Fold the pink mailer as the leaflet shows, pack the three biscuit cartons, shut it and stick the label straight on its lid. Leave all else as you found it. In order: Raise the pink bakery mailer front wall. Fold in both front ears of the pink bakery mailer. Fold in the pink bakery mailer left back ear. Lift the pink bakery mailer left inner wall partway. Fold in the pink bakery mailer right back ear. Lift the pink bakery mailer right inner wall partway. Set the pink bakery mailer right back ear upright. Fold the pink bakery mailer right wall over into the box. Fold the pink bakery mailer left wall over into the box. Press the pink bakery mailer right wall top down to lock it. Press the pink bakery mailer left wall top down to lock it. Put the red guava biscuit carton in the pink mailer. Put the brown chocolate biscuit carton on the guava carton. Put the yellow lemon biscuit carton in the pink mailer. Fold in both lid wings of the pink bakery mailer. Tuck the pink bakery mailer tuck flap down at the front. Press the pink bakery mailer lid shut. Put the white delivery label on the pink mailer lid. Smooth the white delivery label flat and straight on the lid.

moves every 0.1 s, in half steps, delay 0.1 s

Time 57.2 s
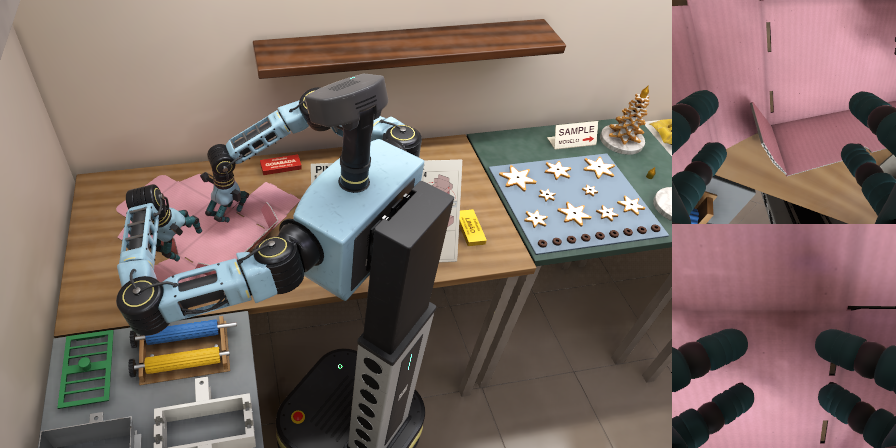C547 R429826572498600497557504582027t519477610i519520608m481524610r481477610e501740591 L409799521518596523558471576078t519546630i519452630m481452631r481548630e410746435

R567472625467496520500t500499500m500500499r500499500 L579504627480510518500
R572478629465496521500 L579504629480510518500
R575482632464496523500m500499500 L581504628480510518500
R575482632464494523500 L579504627480510518500
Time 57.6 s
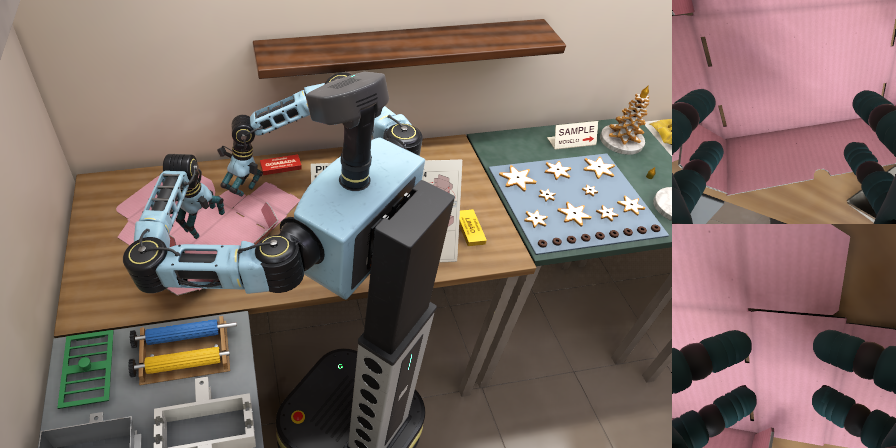C547 R437822588489598483554521582030t519477609i519522609m481524609r481476610e515740601 L419800538510599512564484576080t519548631i519452631m481452631r481548631e409746455

R572484624466494522500 L576504617483510517500
R552488589477496517500 L556502584489508513500
L532500546495504509500
R512496515 L512500515499502504500
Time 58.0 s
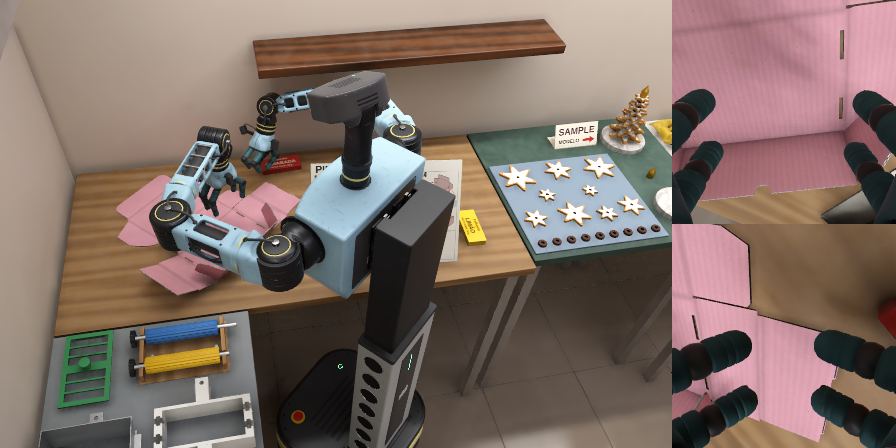C547 R449819610477590464548543577030t519477609i519523609m481523609r481477610e531745607 L431801559501600500569500573080t519548631i519452631m481452631r481548631e419744483

hold
R499498496500500500500
hold
hold
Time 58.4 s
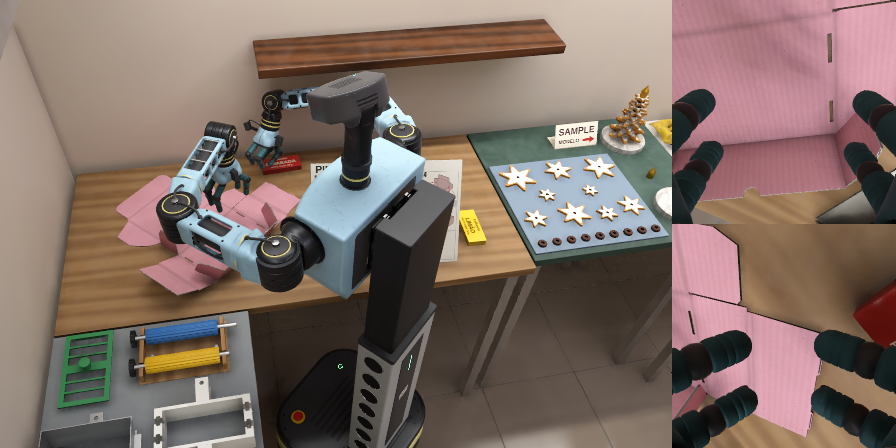C547 R449818610477590463547544577030t519477609i519523609m481523609r481477610e531746607 L432801559500600500569500573080t519548631i519452631m481452631r481548631e420744484

hold
hold
R498498493 L500498494
L500498494
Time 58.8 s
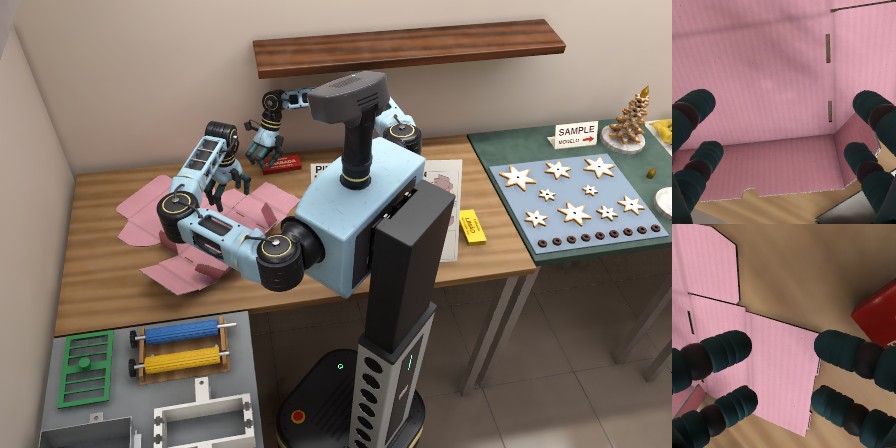C547 R449819611477590463547544576030t519477609i519523609m481523609r481477610e531746607 L432801560500600500569501572080t519548631i519452631m481452631r481548631e420744484

hold
hold
hold
B500501505
B498503519
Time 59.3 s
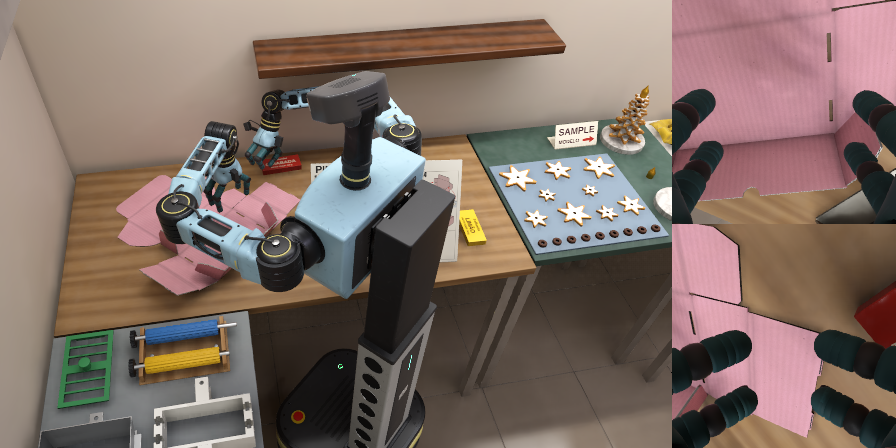C547 R449819610477590463547544576030t519477609i519523609m481523609r481477610e531746607 L432801559500600500569500572080t519548631i519452631m481452631r481548631e419744483

B496506536
B495508548
B496508549
B497506539
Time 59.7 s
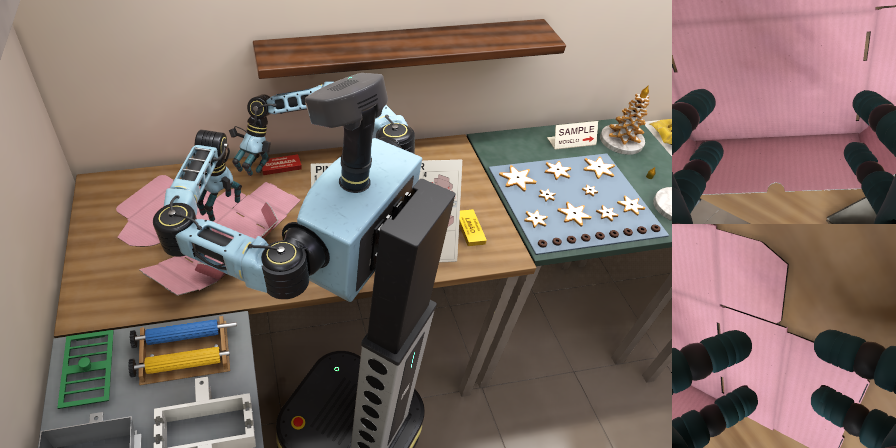C547 R437819600480590460540544580030t519477609i519523609m481523609r481477610e520746605 L425801548500600499562501578080t519548631i519452631m481452631r481548631e419744471

B498504520
hold
R505500504
hold
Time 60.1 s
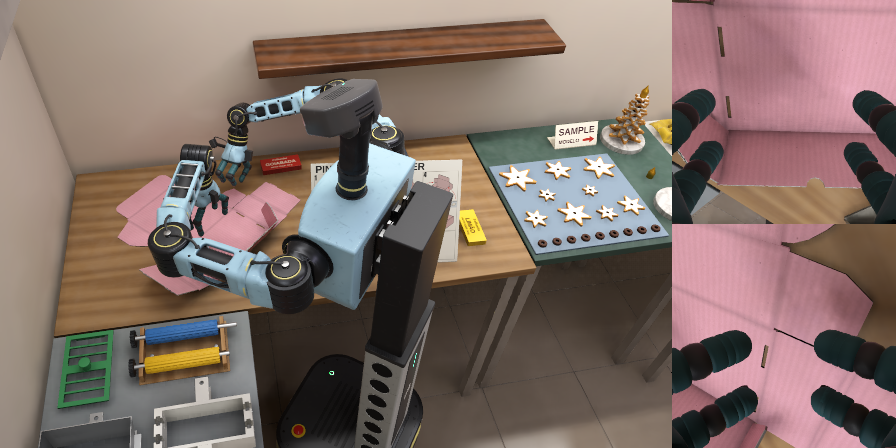C547 R429819591483590459534544583030t519477609i519523609m481523609r481477610e510746602 L420801538500600500556500583080t519548631i519452631m481452631r481548631e420744461

hold
hold
hold
hold
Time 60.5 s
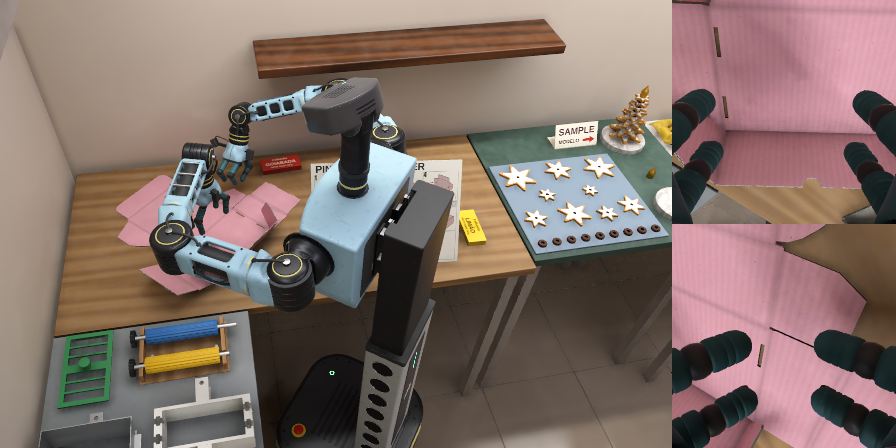C547 R429819591483590459534544583030t519477609i519523609m481523609r481477610e511746602 L420801538500600500556500583080t519548631i519452631m481452631r481548631e420744462

hold
R510516508500502500500 L510544521500502500500
R517536517500504500500 L515592540
R524550528500506500500 L517634547502504501500
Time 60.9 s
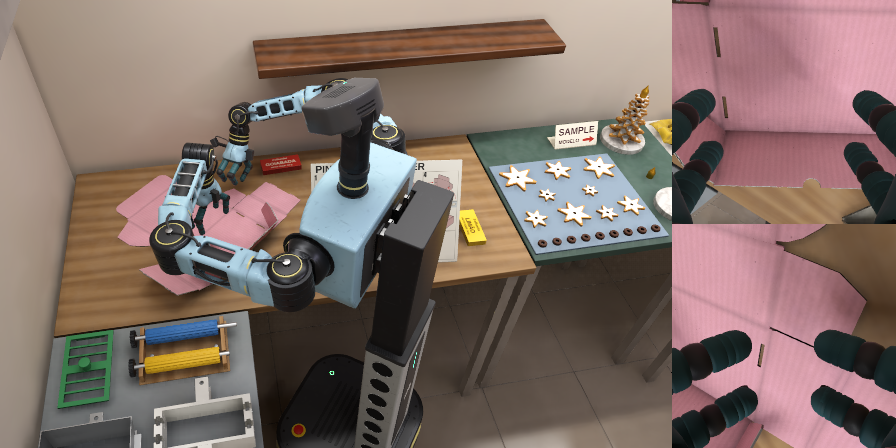C547 R429819592483590459534544583030t519477609i519523609m481523609r481477610e511746602 L420802539500600500556500583080t519548631i519452631m481452631r481548631e421744462

R525554530500506500500 L515644540502502501500
R520540522 L511608523
L507562509
R506506500502502501500
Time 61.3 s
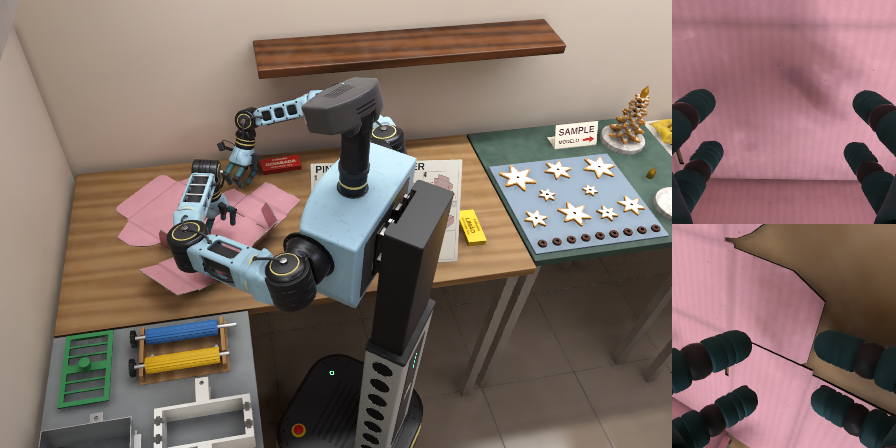C547 R433827597482590459537544582030t519477609i519523609m481523609r481477610e512750602 L423822546501600499558501582080t519548631i519452631m481452631r481548631e427754471

hold
hold
hold
R498512499 L496506469
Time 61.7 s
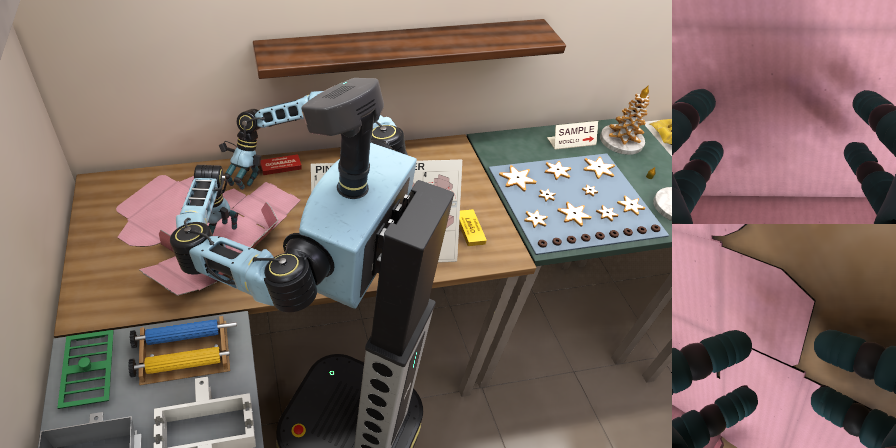C547 R433828597481590460537544582030t519477609i519523609m481523609r481477610e513750602 L423825546500600500557500582080t519548631i519452631m481452631r481548631e428755471

R496526499 L491514443
R493532491501498498500 L489524443
R489530483499498496500 L493528461
R488522481 L498530482
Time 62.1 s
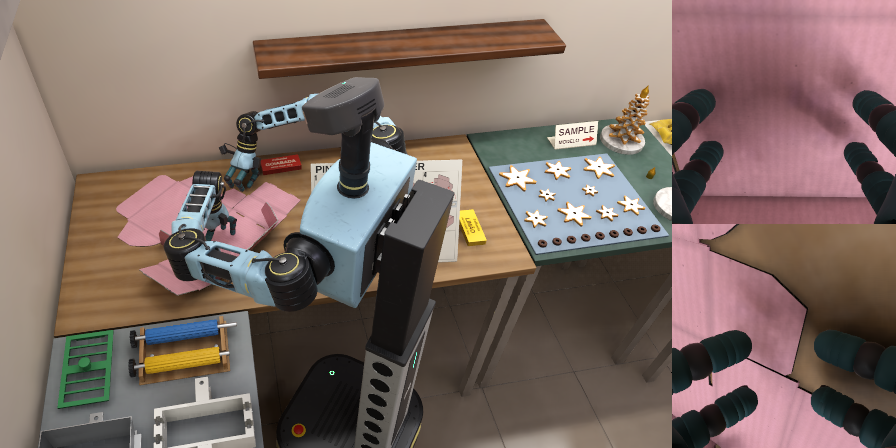C547 R432832597482590460537544582030t519477609i519523609m481523609r481477610e510752600 L422828540500600500558500582080t519548631i519452631m481452631r481548631e424756464

R490512481499498497500 L502528494
R491504484 L503524499
R494502487 L501522498
R495500492492500504500i500501501 Lt500501500
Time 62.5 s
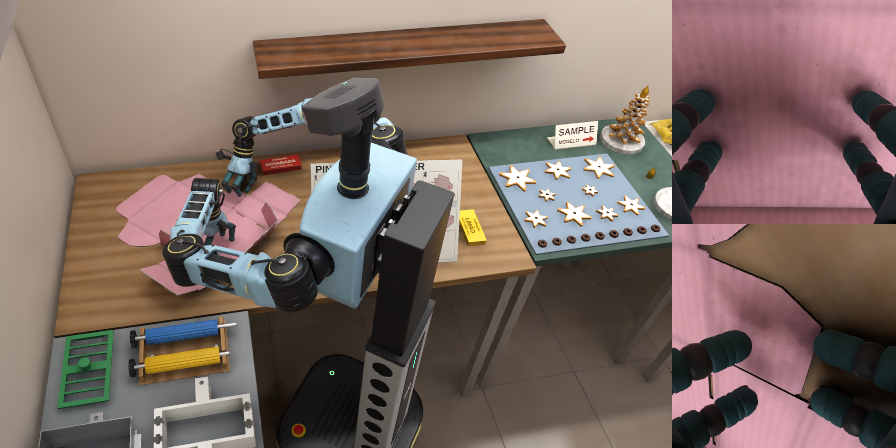C547 R431834594484590459537544582030t519477609i519522609m481523609r481477610e507753599 L421831539500600500557500582080t519547631i519452631m481451631r481548631e425757464

R496496494484500509500 L501522496
R498492495481496523500 Lm500502501
R499488496486494538500 Lt500502501i500501501m500503501r500502501
R500488494503496550500
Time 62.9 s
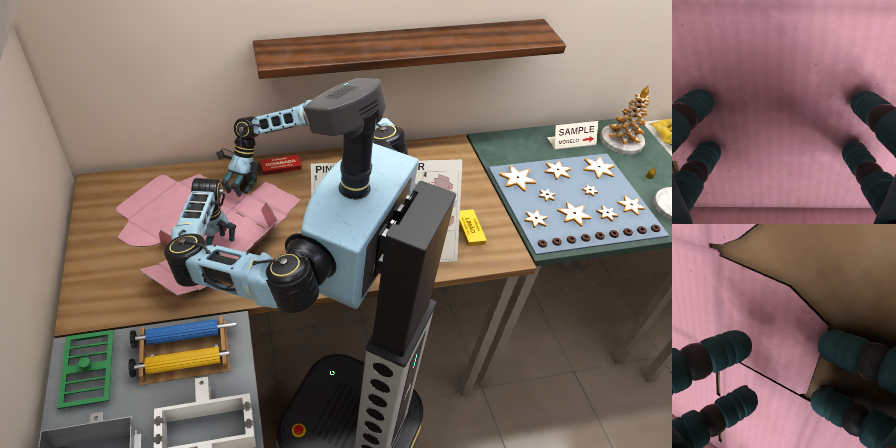C547 R431833594480587454535550579032t519477609i519525609m481523609r481477610e508755599 L422831539500600501557500582080t519547631i519451631m481450631r481547631e425757465

R498488493516502555500i500497500 Lt500503501
R493488491517526547500i500496499 Lt500503500m500504501
R486490493509550533500 Lr500503500
R484490498495566515500i500495498m500501500e541476515 Lt500504500m500504501
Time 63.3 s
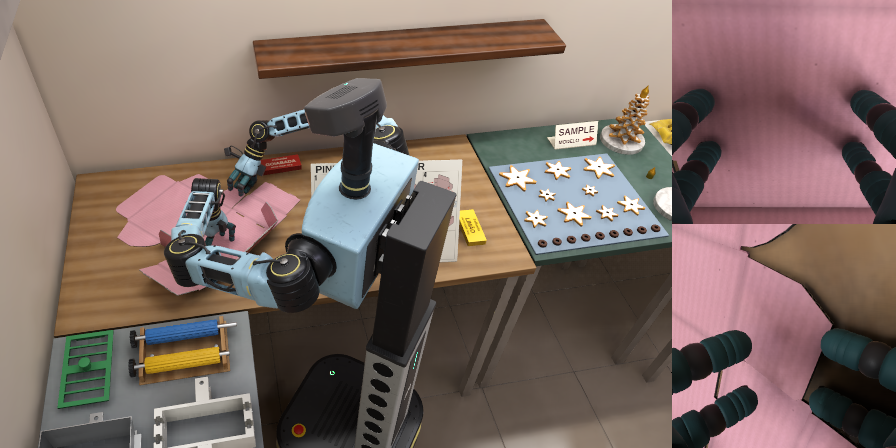C547 R430832594457580459522554581033t519477609i519526610m481522609r481477610e522755604 L421830539500600501557499582080t519547632i519451631m481450631r481547631e425757464

R485490501485568501500i500495498 Li500501501m500504501
R487484500482542491500 Lm500504501r500503500
R489476494484512486500i500499500 Lt500504499m500504501
R490464488487494484500i500501500 Lm500504501
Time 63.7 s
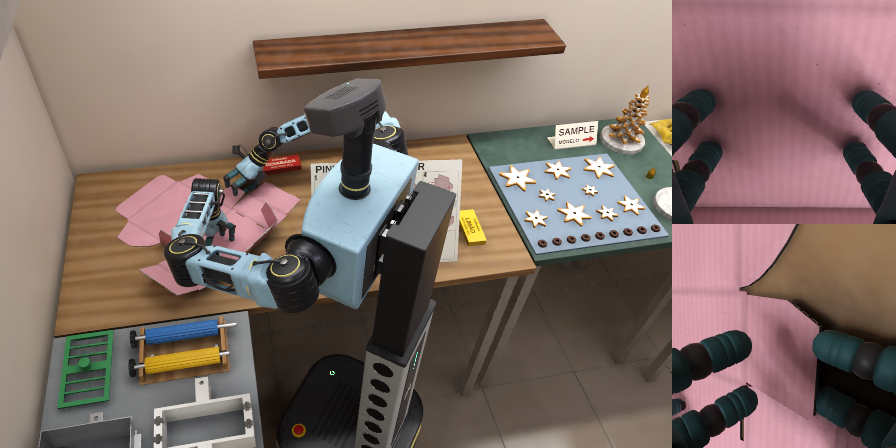C547 R428830594443577473547558567028t519477609i519521608m481524609r481477610e526751605 L421830539499600501557500582080t519548632i519452631m481451631r481548631e425757465

R486454480488492485500m500499500 L501520498m500504501
R481450472491490488500i500502501 Lt500499500
R475448463496486492500i500502501 Lm500505501
R470454453496480492500i500502501 Lt500497501
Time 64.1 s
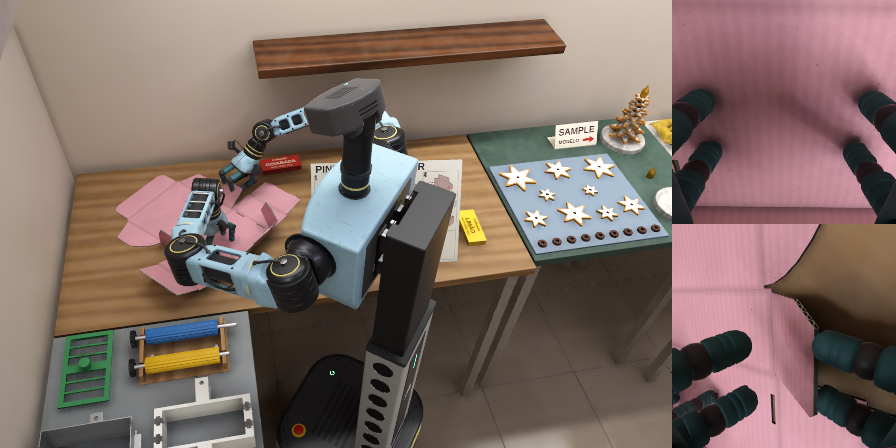C547 R426823591450579465548559565029t519477609i519522608m481525610r481477610e523749605 L421830539500600500557500582083t519551631i519452631m481451631r481548631e425757465

R465462445493476489500i500502501m500498499 Lt500498500i500501500r500503501
R458474440479478488500
R453486436468484488500m500498499 Lt500498500r500504501
R450502433468490495500m500498499 Lm500506500
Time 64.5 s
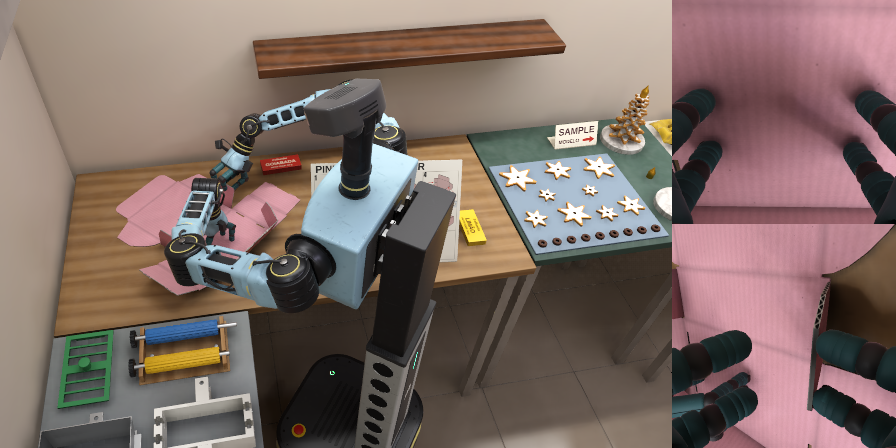C547 R420817582459579455543560567031t519477609i519524609m481524609r481477610e514749602 L421830539500600500557500582080t519549631i519452631m481451631r481548631e425757465

R450516433477496500500i500499500
R456534439485498505500
R465548451489500507500
R476554466m500500501 Li500500501m500505501
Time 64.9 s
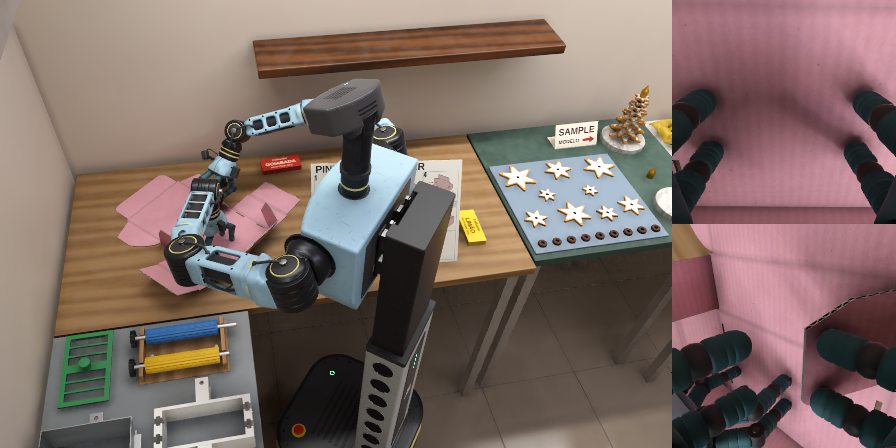C547 R413820572461573444542568560031t519477609i519524609m481522609r481477610e506755597 L421830539500600500557500582079t519548631i519452631m481452631r481549631e425757465

R484554479m500501501
R491542490 Li500499501
R496528494m500501500
R499516497 Lr500503500
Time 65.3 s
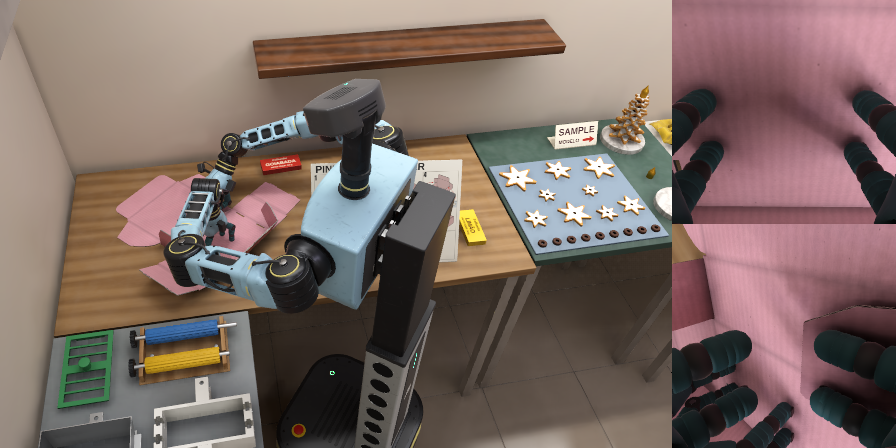C547 R411827568460571442540571558030t519477609i519523609m481523609r481477610e503759594 L421830539500600500557500582079t519548631i519452631m481452631r481548631e425757465

hold
hold
hold
Ri500501500 Li500499500
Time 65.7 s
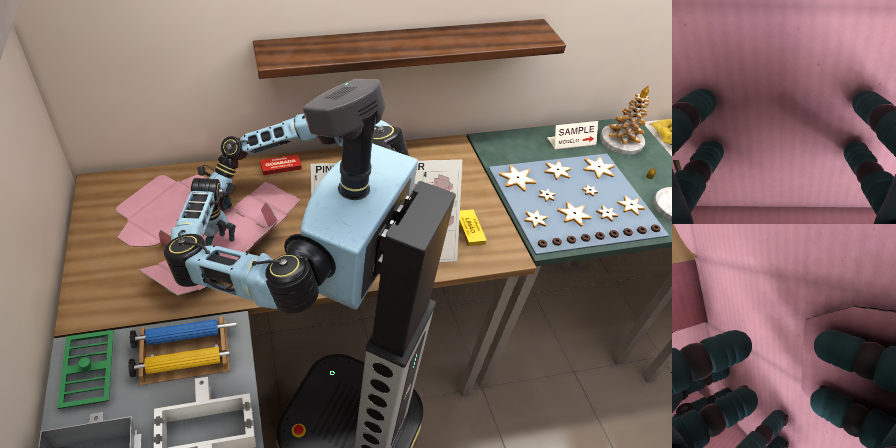C547 R410829568460571442540571558030t519477609i519523609m481523609r481477610e503760594 L421830539500600500557500582079t519548631i519452631m481452631r481548631e425757465

hold
Lt500501500
Li500498500
hold
hold
R499502504
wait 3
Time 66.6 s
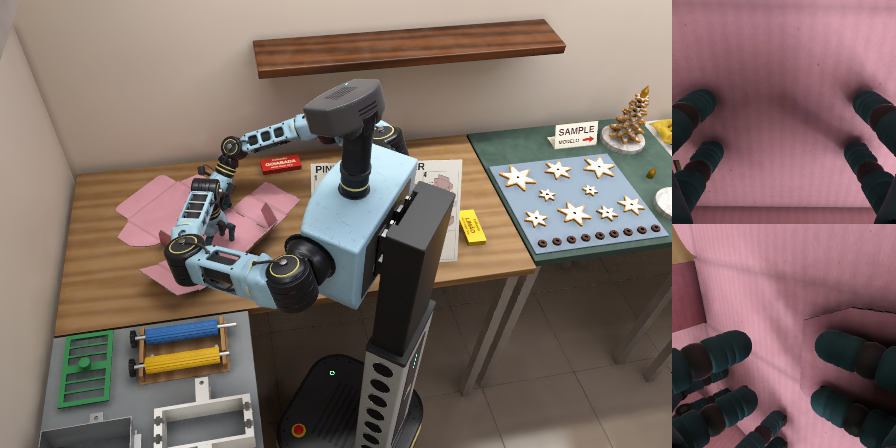C547 R410829568459571442540571558030t519477609i519523609m481523609r481477610e503761593 L421830539500600500557500582079t519548631i519452631m481452631r481548631e425757465

R503482503
R507462509 Li500497501
R516448521503500497500
R523444532506500496500e524456528
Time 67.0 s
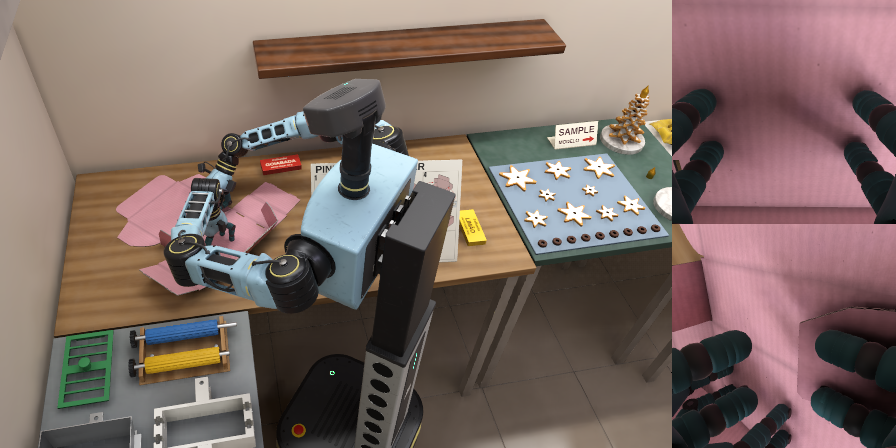C547 R411826569459571442541570558030t519477609i519523609m481523609r481477610e504759595 L421830539500600500557500582080t519548631i519452631m481452631r481548631e425757465

R532450546509500493500 Lt500501501
R538458554509500493500 Li500497500m500504501r500503500
R542466560509500493500 Lt500499500
R549474563510498491500
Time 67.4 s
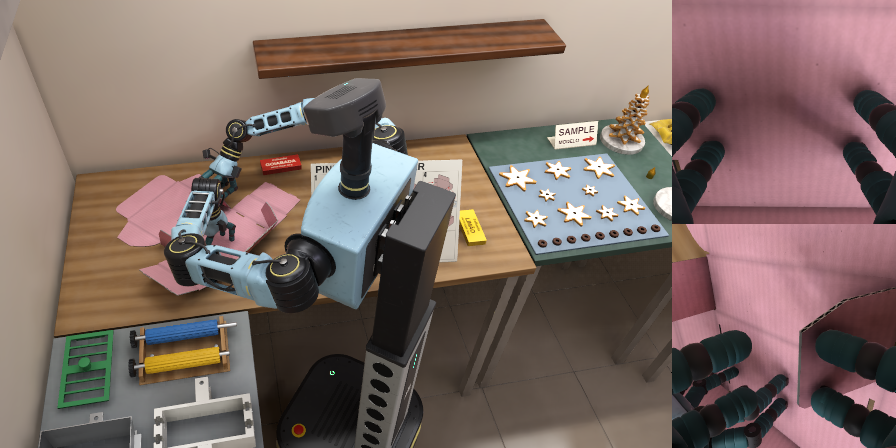C547 R416818576461575446543566561031t519477609i519523609m481523609r481477610e508752599 L421830539500600500557500582081t519549632i519452632m481452631r481548631e425757465

R573488567518498485500 Lt500498500i500503500m500505500r500497500
R601500567527498480500 L501520496t500494500i500510500m500510500r500490500
R624514562532496477500 Lt500495500i500508500m500508500r500492500
R637524556528492481500 Lt500496501i500507501m500506501r500495501
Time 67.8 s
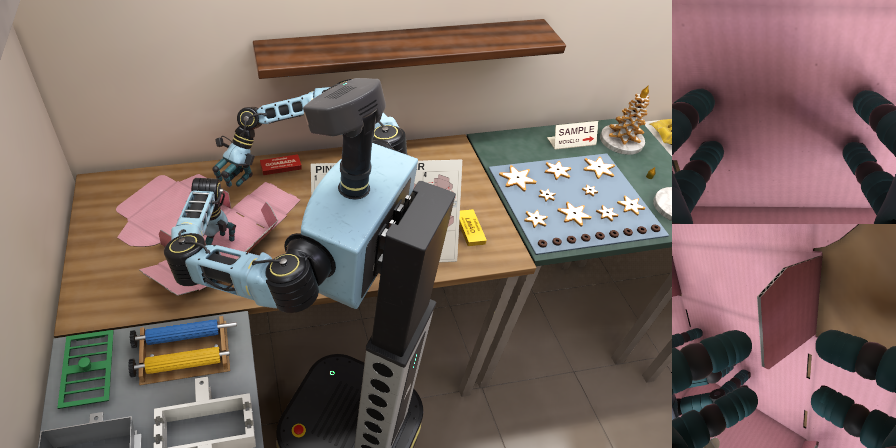C547 R431816589469584456548554569031t519477609i519523609m481523609r481477610e520746605 L422831539500600500557500582080t519548631i519452631m481452631r481547631e425757465

R642536548521486484500 Lt500497501i500505501m500504501r500496501
R643546540512480490500 Lt500498501i500504501r500497501
R643554533505474493500 Lt500499500i500503500m500503500r500498500
R636556529501472496500 Lm500502500r500499500
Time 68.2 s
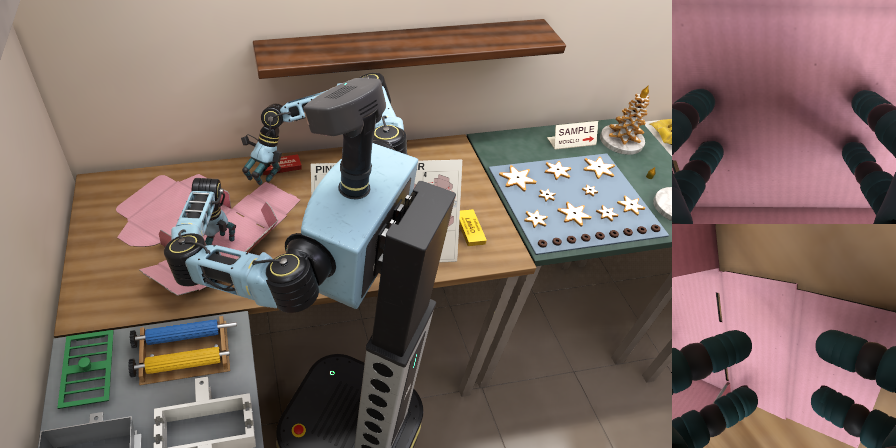C547 R454823596477590462544544578031t519477609i519523609m481523609r481477610e536744608 L422830539500600501557500582080t519548631i519451631m481452631r481547631e425757465

R599542519 Li500502500
R556524510
Lr500500501
Lt500500501i500502501m500501501
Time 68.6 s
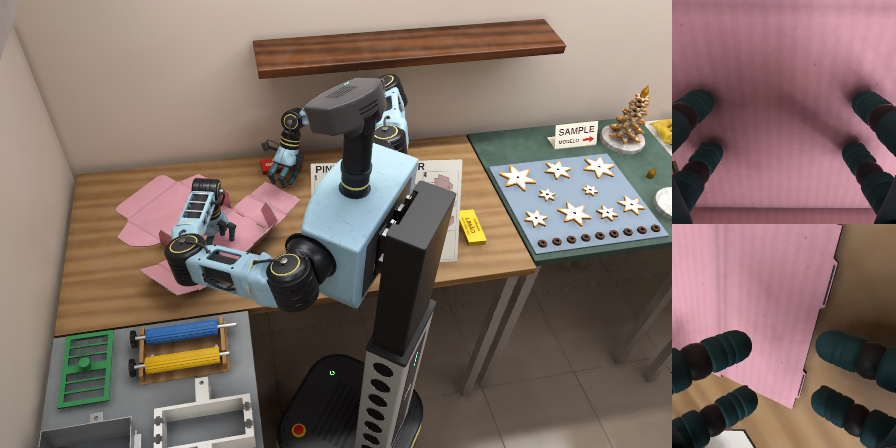C547 R466828599481590460538544582031t519477609i519523609m481523609r481477610e544745607 L422831539500600501557500582080t519548631i519451631m481452630r481547630e425757465

R501502498501498498500
hold
hold
R496524494498500499500e485502501
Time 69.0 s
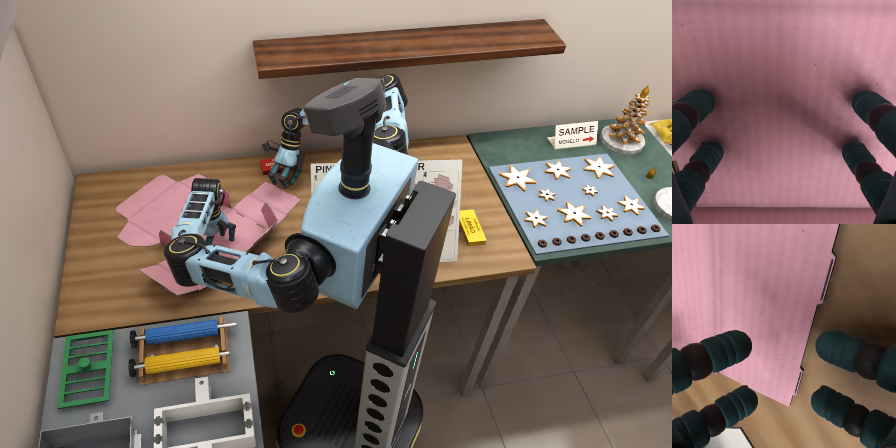C547 R467828599482590460537543582031t519477609i519523609m481523609r481477610e544745607 L422830539500600501557500582080t519548631i519452631m481452631r481547631e425757465

R491544490499500497500 L501522496i500501500
R488544485497500497500 L499524496
R487528483499498497500
R488512485
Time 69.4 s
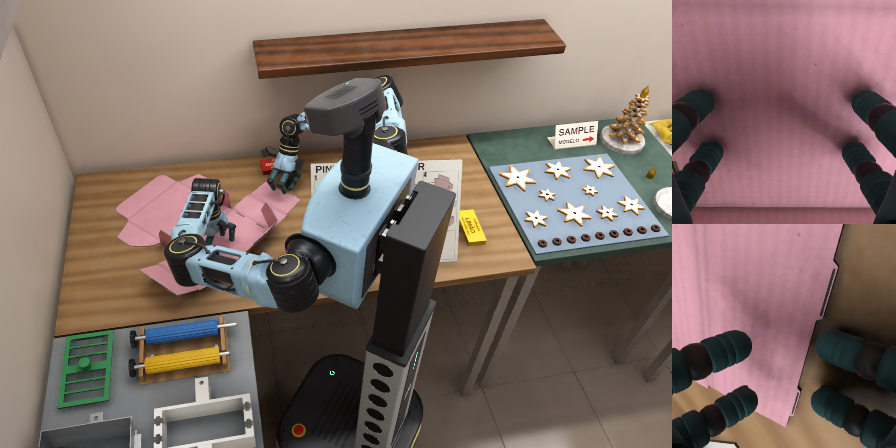C547 R466834597483590459537544582030t519477609i519523608m481523609r481477610e539746607 L422830539500600501557499582080t519548631i519452631m481452631r481547631e425757465

R491504488498498499500i500500501
R494500493490500503500
R496496494484500509500
R498492495483498524500i500500502
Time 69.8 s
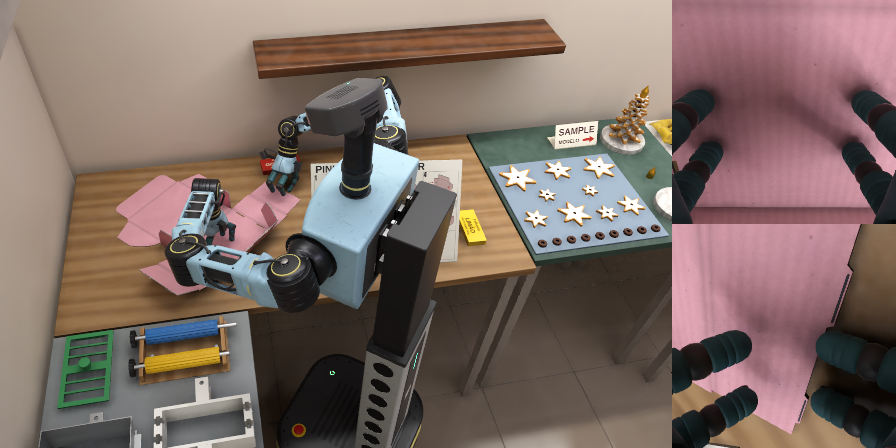C547 R465834596482588456537547580031t519477609i519524608m481523609r481477610e539747607 L422830539500600501557499582080t519548631i519451631m481452631r481547631e425757465

R498488495488494538500
R498486493507494558500
R498486493523502570500i500497501
R490488492525532560500i500496500
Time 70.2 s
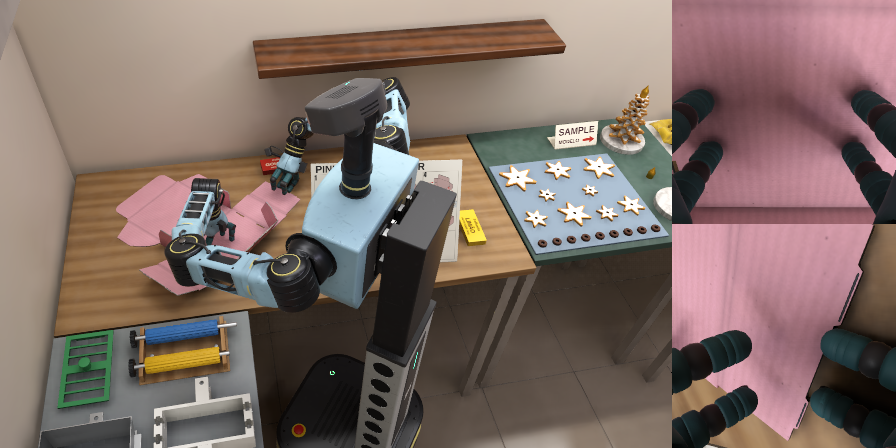C547 R465832596461581456521555581033t519477609i519526610m481523608r481477610e549747606 L422830539500600501557499582080t519547631i519451631m481451631r481547631e425757465

R483490494513562539500i500495499
R479490499493584512500
R480488503474588489500
R480486503463564467500i500497499m500501502
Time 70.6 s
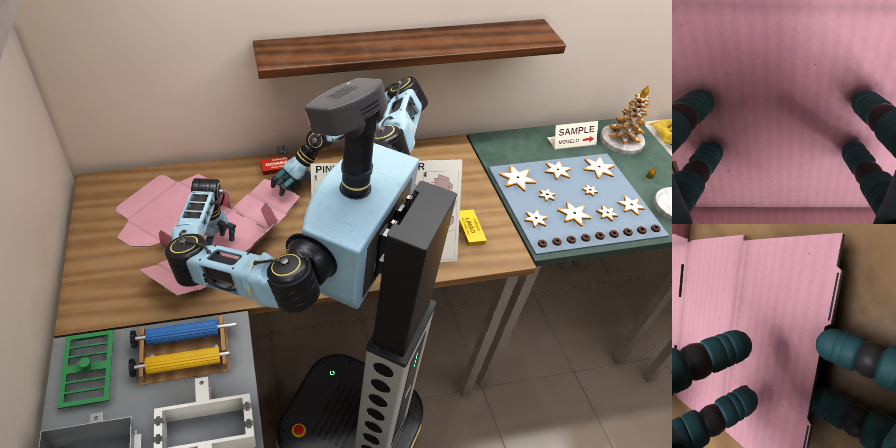C547 R463831596439576476539555574030t519477609i519523610m481523609r481477610e557745605 L422831539500600501557499582080t519548631i519451631m481452630r481547631e425757465

R484484498459528455500i500498499m500501501
R485476482464474459500i500499499 L501522496
R484464462469436474500m500499500e427506514 L501520496
R477448451475436493500m500498499
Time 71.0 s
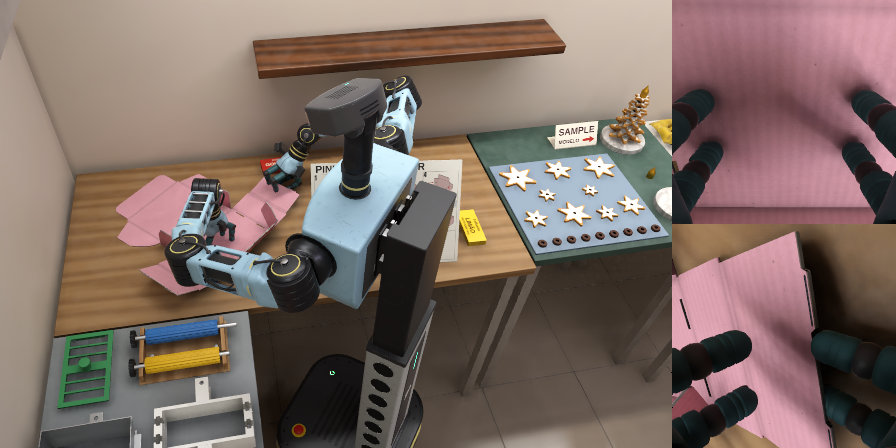C547 R461828594456582463557557559029t519477609i519522608m481525610r481477610e550745606 L422830539500600501557499582080t519547631i519451631m481451631r481547631e425757465

R473438452479456505500i500500501
R469432450482480508500i500501500m500499499
R464430446486492508500
R457432437488498509500
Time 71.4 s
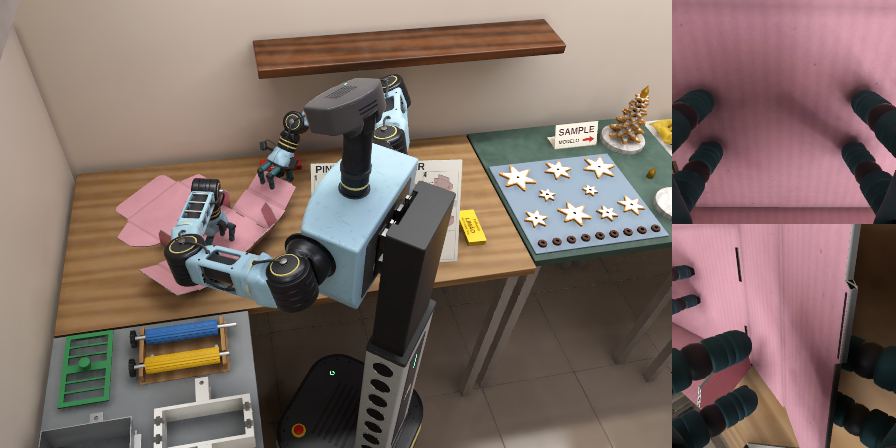C547 R457819587462577448545564562030t519477609i519523609m481523610r481477610e546745607 L422830539500600501557499582080t519547631i519451631m481451631r481547631e425757465

R453436432489498507500
R449448430491500507500
R452460433492500505500
R465474451
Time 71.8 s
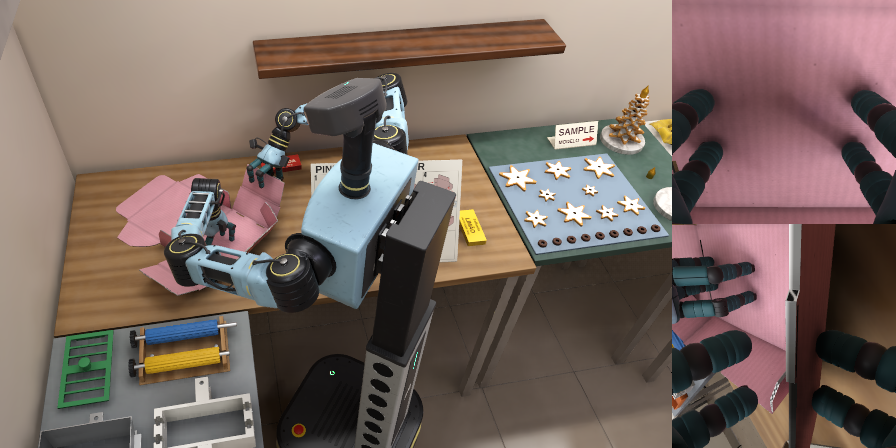C547 R450809577460572444542569559030t519477609i519523609m481523609r481477610e544744607 L422830539500600501557499582080t519547631i519451631m481451631r481547631e425757465

R482482474497500501500
R505484508506500496500
R528482540512500491500
R550478572520500486500
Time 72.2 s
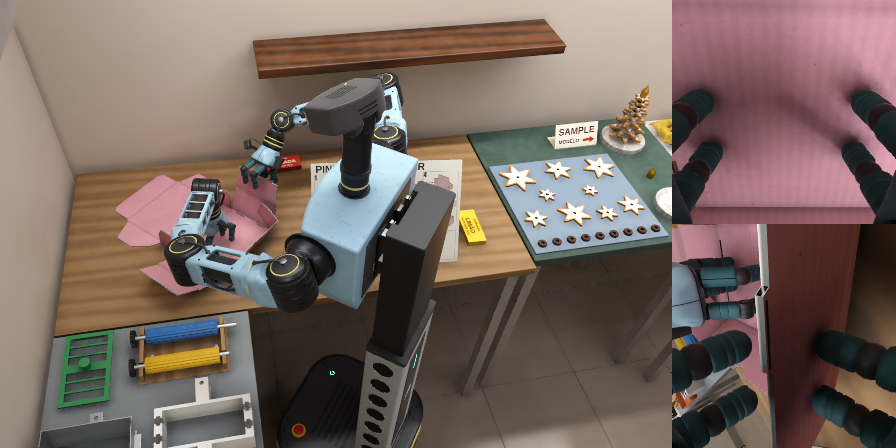C547 R448805575461573444542568560030t519477609i519523609m481523609r481477610e543743608 L422830539500600501557499582080t519547631i519451631m481451631r481547631e425757465

R562476587523500483500
R549482569521500484500
R530490541
R511498517
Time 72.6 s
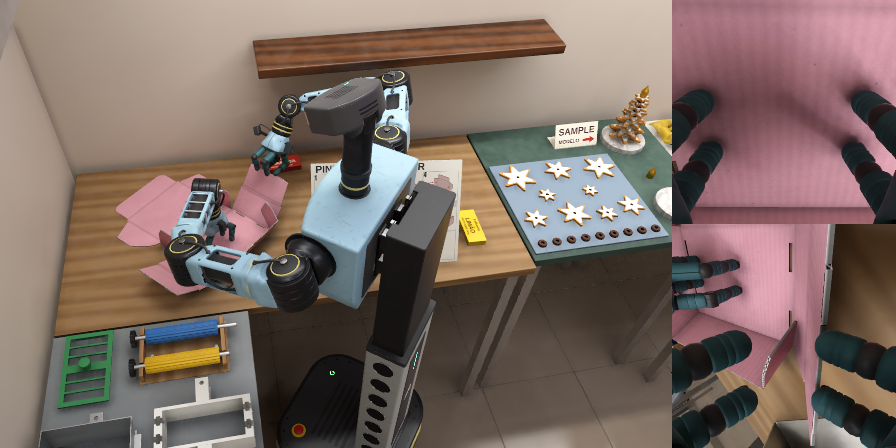C547 R456803585466581452547559566030t519477609i519523609m481523609r481477610e548741607 L422830539500600501557499582080t519547631i519451631m481451631r481547631e425757465

hold
hold
hold
R471492515517498487500e455490507 L499512496
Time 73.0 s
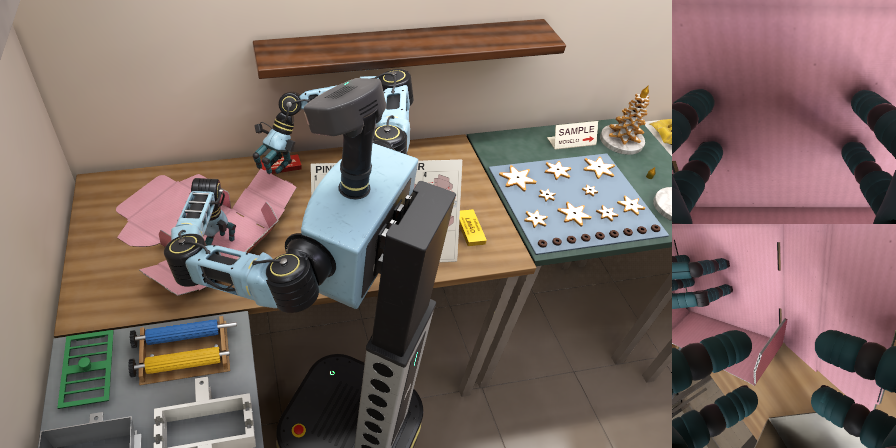C547 R457803587467582453547557567030t519477609i519523609m481523609r481477610e549740607 L422830539500600501557499582080t519547631i519451631m481451631r481547631e425757465

R439488527534498476500e409480509 L502502494
R408492530547500470500 L510490495
R391504520549502471500 L524480498
R380520503549502475500 L547482500
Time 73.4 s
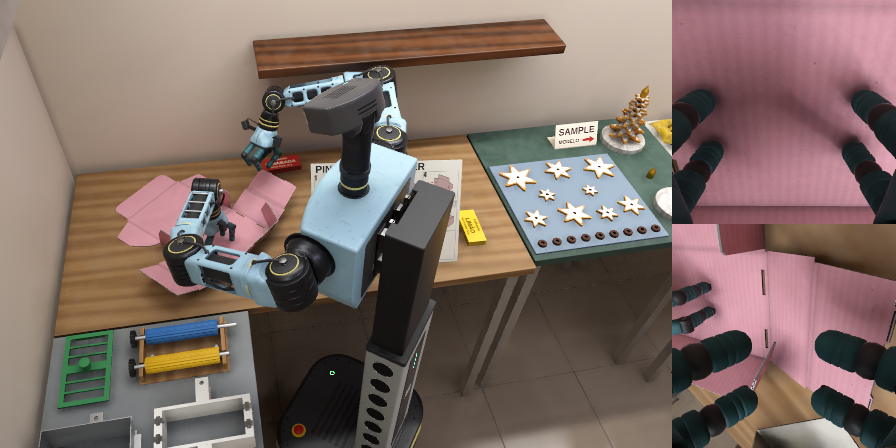C547 R447802591478592467552540575030t519477609i519523609m481523609r481477610e538739608 L422830539500600500557500582079t519548632i519452631m481452631r481547631e424757464

R504500499500500500500 L499500497t500501499i500499500m500499500r500501500
L488508498500500500500m500499500
hold
hold
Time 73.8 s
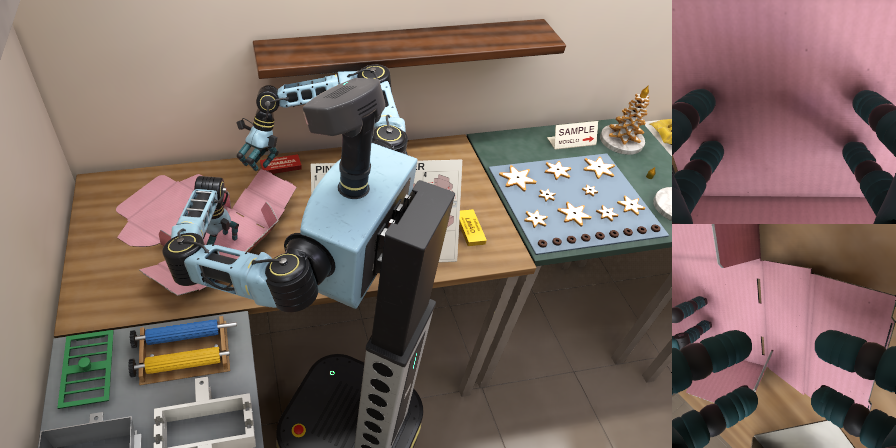C547 R447802591479592468553539576030t519477609i519523609m481523609r481477610e534738608 L423829539500600500557500582080t519548631i519452631m481452631r481548631e424757464

R499500496
hold
L502500501 B499502499
L502500507 B498505499
